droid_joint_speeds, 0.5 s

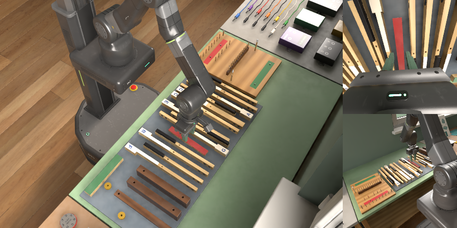R joints 10 47 88 0 45 -7, 542 -156 58, 0 0 -100, -5 -100 0, 32. Torso joints 405. Base. Camera 918 -766 1258, -33 45 -83, 81 59 -1

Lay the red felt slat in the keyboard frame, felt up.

[0.00, 0.06, 0.00, 0.00, -0.06, 0.00, 0.71, 0.000, 0.000, 0.000, 0.000]
